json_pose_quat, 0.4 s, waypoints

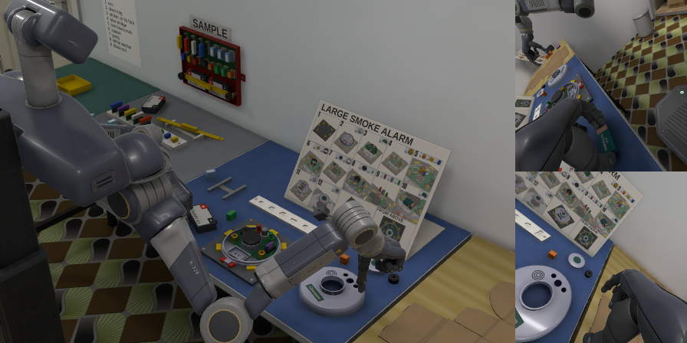R 428 -537 111, 0 0 -100, 100 0 0, 48, tips 15 3 125, 15 90 126, 6 43 74, -10 40 66, -21 39 60. L 331 17 21, 0 -2 -100, 14 99 -2, 45, tips 15 -16 125, 24 -76 126, 6 -76 126, -10 -40 66, -22 -39 59. Base. Camera -545 -1124 1070, 61 59 -53, 69 -73 -1
{"right": {"position": [0.428, -0.537, 0.111], "rotation": [0.001, -0.709, -0.705, 0.000], "gripper": 0.048, "thumb": [0.015, 0.003, 0.125], "index": [0.015, 0.090, 0.126], "middle": [0.006, 0.043, 0.074], "ring": [-0.010, 0.040, 0.066], "little": [-0.021, 0.039, 0.060]}, "left": {"position": [0.331, 0.017, 0.021], "rotation": [0.001, 0.071, 0.997, -0.011], "gripper": 0.045, "thumb": [0.015, -0.016, 0.125], "index": [0.024, -0.076, 0.126], "middle": [0.006, -0.076, 0.126], "ring": [-0.010, -0.040, 0.066], "little": [-0.022, -0.039, 0.059]}, "base": [0.000, 0.000, 0.000]}

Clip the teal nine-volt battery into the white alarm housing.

{"right": {"rotation": [0.001, -0.709, -0.705, 0.001], "thumb": [0.015, 0.003, 0.124], "index": [0.015, 0.090, 0.125], "ring": [-0.010, 0.041, 0.066]}, "left": {"position": [0.331, 0.018, 0.024], "gripper": 0.026, "thumb": [0.016, -0.028, 0.123], "index": [0.023, -0.070, 0.125], "middle": [0.006, -0.071, 0.124], "ring": [-0.010, -0.040, 0.061], "little": [-0.021, -0.040, 0.056]}}
